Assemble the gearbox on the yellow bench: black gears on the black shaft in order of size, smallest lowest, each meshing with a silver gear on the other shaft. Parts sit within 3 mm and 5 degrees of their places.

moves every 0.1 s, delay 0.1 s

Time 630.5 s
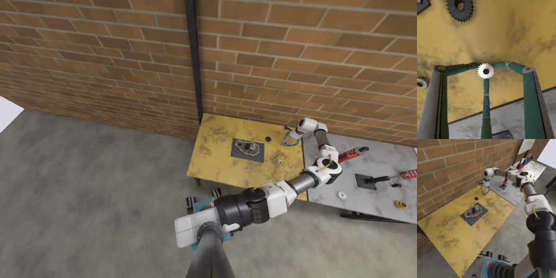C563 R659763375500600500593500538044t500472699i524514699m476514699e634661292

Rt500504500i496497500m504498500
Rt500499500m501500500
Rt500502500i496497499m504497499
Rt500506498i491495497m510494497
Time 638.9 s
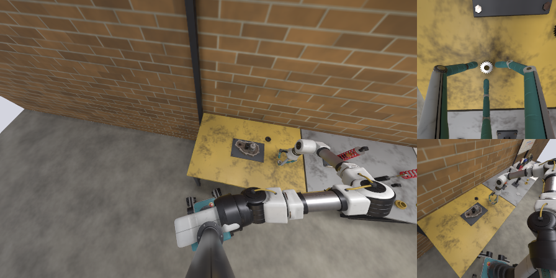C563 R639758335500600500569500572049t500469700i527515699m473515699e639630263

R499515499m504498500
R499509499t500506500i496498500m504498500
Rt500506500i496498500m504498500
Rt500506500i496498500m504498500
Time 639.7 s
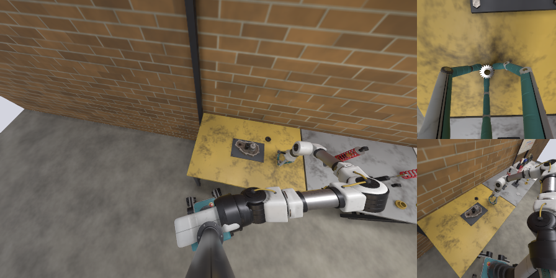C563 R639763335500600500569500572031t500480700i519512700m480512700e639633265

Rt500511496i489493496m514493495
Rt500510497m513493496
R499498499t500508497m512493496
R499491499i488493496
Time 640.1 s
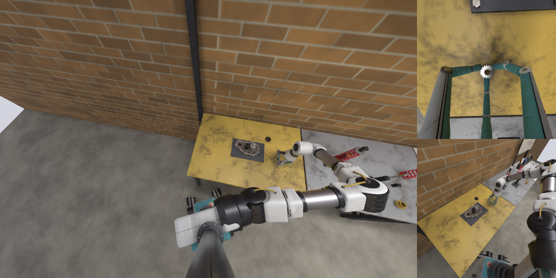C563 R639764335500600500569500572029t500482699i519511699m481512699e639633265

R498481500t500509498e500498493
R491467503e499493489
R481457508
R466454515t500510497i486492495m513492496
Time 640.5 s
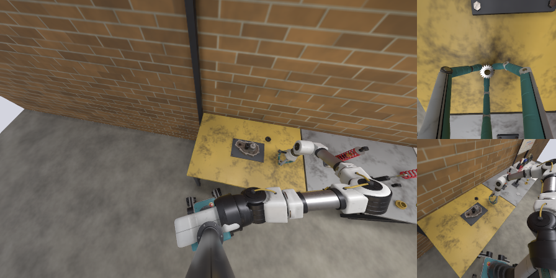C563 R639759335500600500569500572029t500482699i519511699m481511699e639631263

R454457521
R445461525500499500500m514492495
R440464527
R438466528
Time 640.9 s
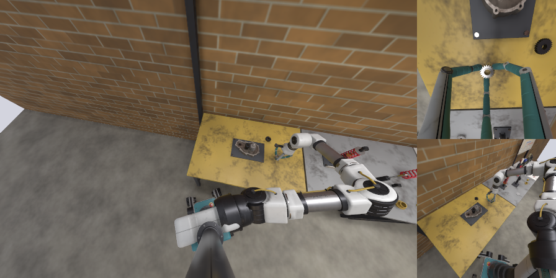C563 R627745341500600500569500572029t500482699i518511699m481511699e638628263

R438467528
R437469529
R438472529
R440478528
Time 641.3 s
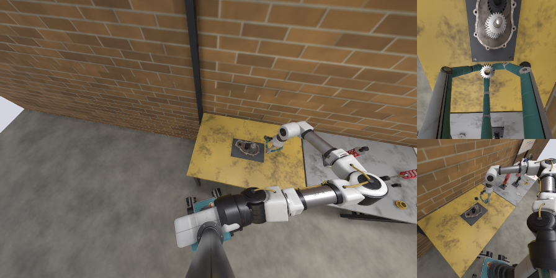C563 R607735350500600500568500573029t500482699i519511699m481511699e639634271

R445485525
R458493518
R472499511
R485501505
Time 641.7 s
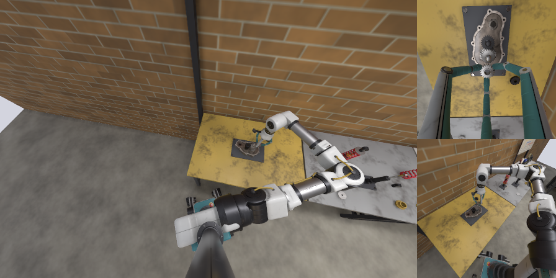C563 R590730358500600500568500573029t500482699i519511699m481511699e638647284

R492501502
R496501501
hold
hold
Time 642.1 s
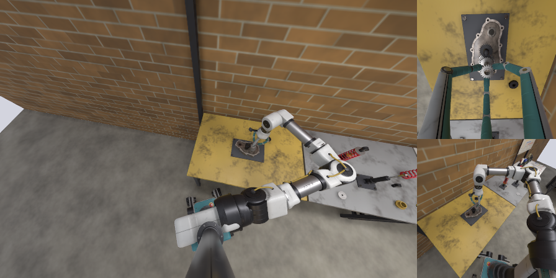C563 R586731360500600500569500573029t500482699i519511699m481511699e637650287

hold
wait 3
R498500498
R497503497
R497506497
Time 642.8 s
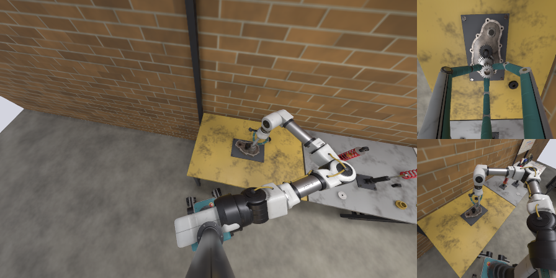C563 R586731360500600500569500573029t500482699i519511699m481511699e637650287

R498508497
R499513498
R499516499
R499517499
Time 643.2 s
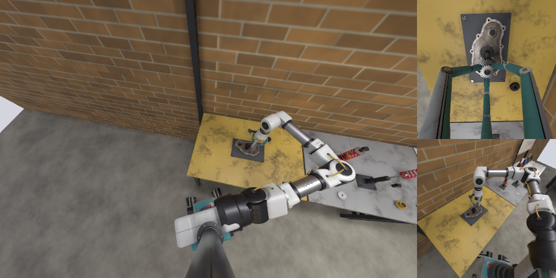C563 R585735360500600500568500573029t500482699i519511699m481511699e637651287

R499514499t500507498i490494496m510494497
R499509499t500502499i496498499m504498499
Rt500499500i501500500m499500500
R499501499t500499500i501501500m499501500
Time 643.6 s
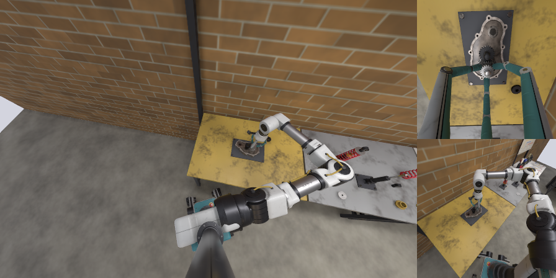C563 R585740360500600500569500573030t500481699i519512699m481512699e637652288

Rt500499500i502501500m499501500
Rt500498500i502501500m498501500
Rt500493500i504502500m496502500
Ri503501500
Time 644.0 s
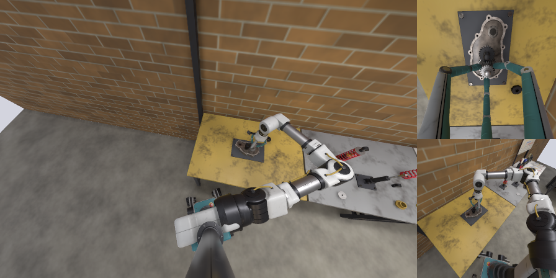C563 R585740360500600500568500573035t500479699i522513699m479513699e637652288

Ri501501500m498500500
R499497499t500497500i501501500m498500500
R499492499t500492500i506503500m494503500
R501484499t500491500i507504500m493504500
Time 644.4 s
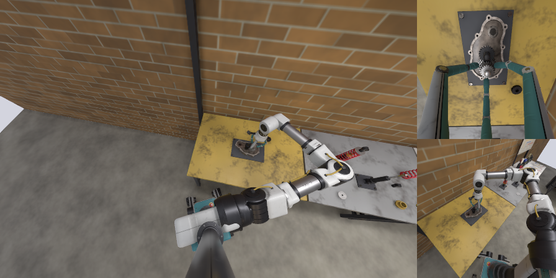C563 R585740360500600500568500573044t500472699i524514699m475514699e637652288

R507474503500503500500t500494500i506503500
R515469508500507500500
R529477517500511500500
R541489525500514500500
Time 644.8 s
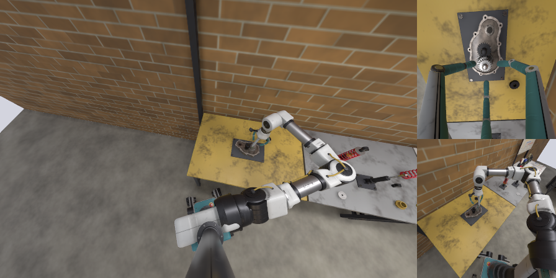C563 R588733362500600500571500570059t500464699i531518699m469518699e637650287

R550504530500516499500
R553515532500517499500
R552523531500517499500
R551527530501517500500
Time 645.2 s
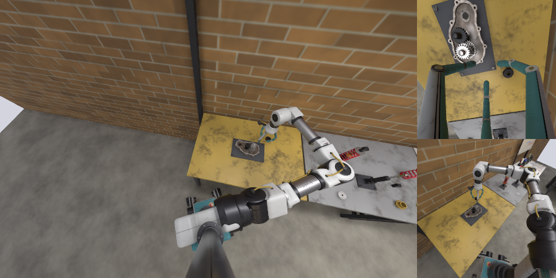C563 R604734371500600500583500556059t500464699i531518699m469518699e637651288

R550530529501516500500
R548532528501516499500
R541534524501515499500
R531534518501513499500e491521518
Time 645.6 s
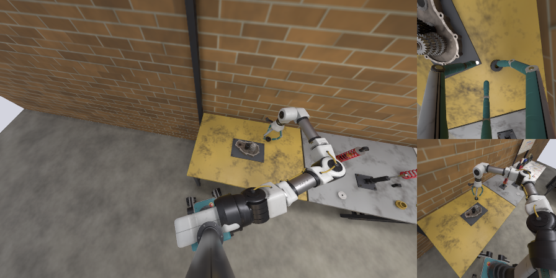C563 R620744381499600500591501541059t500464699i531518699m469518699e635658293

R519528511501509499500
R510519506501506499500
R504511502
R501505500
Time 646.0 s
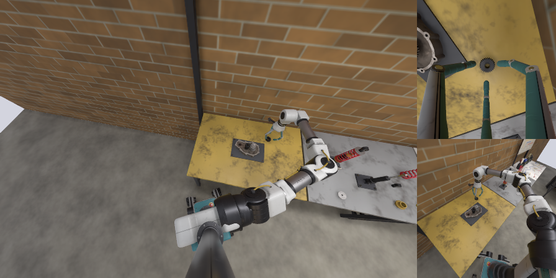C563 R626753385500600500595500531059t500464699i531518699m469518699e632663296

hold
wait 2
R499499499
hold
hold
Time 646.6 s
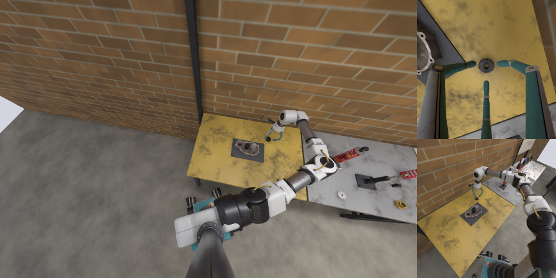C563 R627755385500600500595500530059t500464699i531518699m469518699e632664297

hold
R499503499
R499509499
R499516499
R499519499t500503500i498499500m502499500
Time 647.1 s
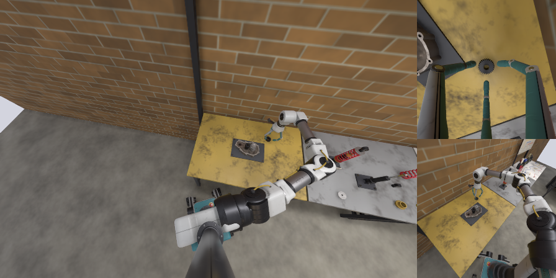C563 R627757386500600500595500530059t500464699i531518699m469518699e632664297

R500518498t500505500i496498500m504498500
R500515498t500505500m504498500
Rt500505500i496498500m504498500
Rt500505500i496497500m504498500
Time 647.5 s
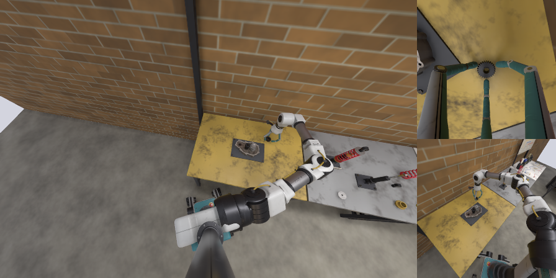C563 R627763385500600500595500530051t500469699i528516699m472516699e631666298

R499500499t500505500i496497500m504498500
Rt500505500i496497500m504498500
Rt500505500i496498500m504498500
Rt500502499i498499499m502499499
Rt500505498i492496498m507495498
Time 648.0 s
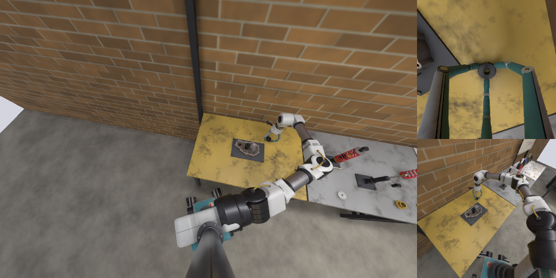C563 R627763385500600500595500530041t500475700i524514700m476514700e631667298

Rt500509497i487492496m513492496
Rt500511497i485492496m515491496
R499497498i486492496
R499491498
R497482498500501500500
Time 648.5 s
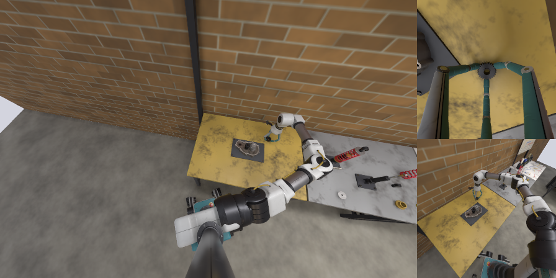C563 R627763385500600500595500530039t500476699i523513699m477514699e631667298

R492467496500504500500
R484455492500509500500
R472450486500513500500
R460451480500516500500
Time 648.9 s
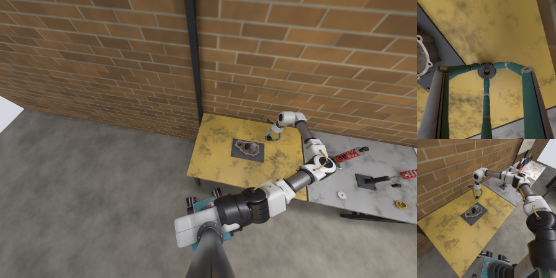C563 R625756384500600500596500527039t500476699i523513699m477514699e632663296

R450454476500518500500
R445458474500519500500
R443461473500519501500
R441464472500519501500
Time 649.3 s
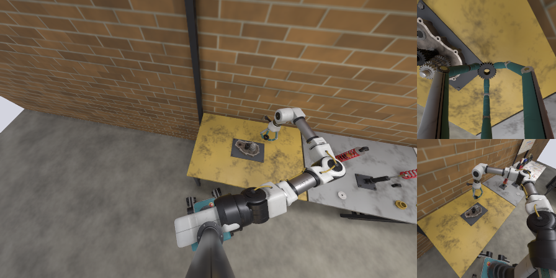C563 R611741378501600501600499508039t500476699i523513699m477514699e635657292

R439470471499519501500
R438476470499519501500
R440485472499518500500
R446492474500516500500
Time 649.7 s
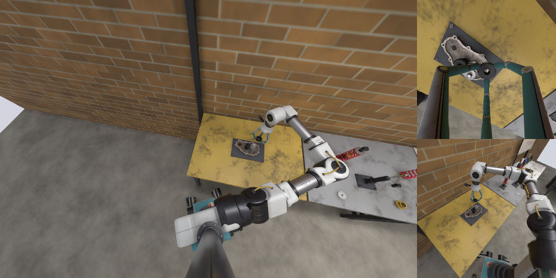C563 R592732370500600501599500487039t500476699i523513699m477514699e635655291

R459498481500512500500
R474501487
R485502492
R492502495
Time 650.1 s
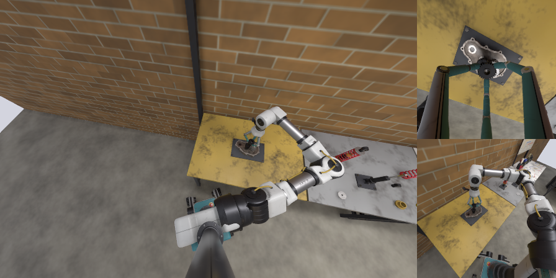C563 R578730363501600501596499473039t500476699i523513699m477514699e634658294

hold
R497499498500500501500
hold
hold
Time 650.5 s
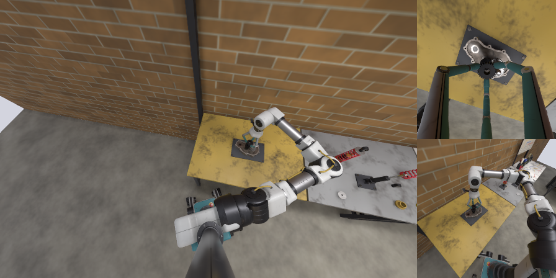C563 R576731362501600500596500472039t500476699i523513699m477514699e634658295

hold
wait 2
R499501499
R498503499t500509498i486493496
R498506499
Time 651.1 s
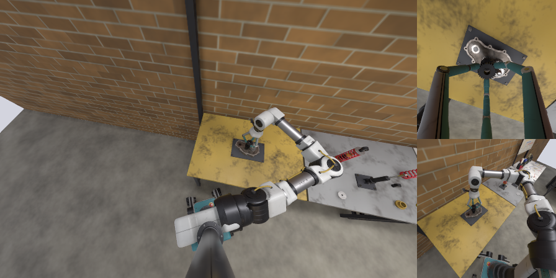C563 R576732362500600500596500472039t500476699i523513699m477514699e634658295

R498509499
R499513499
R499516499
R499517499
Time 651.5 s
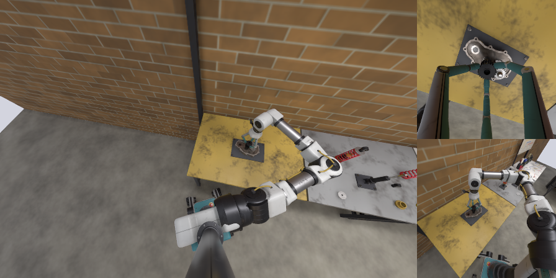C563 R576735362500600500596500472039t500476699i523513699m477514699e634659295

R499514499t500507499i489495497m511493497
R499509498t500502499i496498499m504498499
Rt500499500i501500500m500501500
R499501499t500499500i501501500m499501500
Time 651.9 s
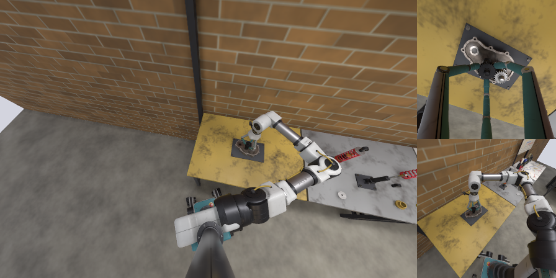C563 R576740362500600500596500472040t500475699i523513699m476514699e634660295

Rt500498500i501501500m498501500
R499500499t500498500i502501500m498501500
Rt500495500i504502500m496502500
Rt500495500m497501500
